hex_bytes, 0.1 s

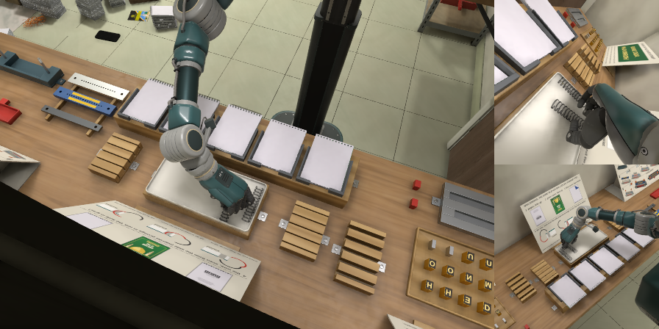R -36 755 316, -6 99 -15, 95 1 -32, 15, tips 17 25 106, 17 68 108, 7 43 74, -10 40 66, -22 40 59. Base. Camera 817, 1 87 49, 100 -1 0

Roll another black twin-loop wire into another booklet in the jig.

8087F784380380680AD59800800800800800800800800800800800800800800800800800800
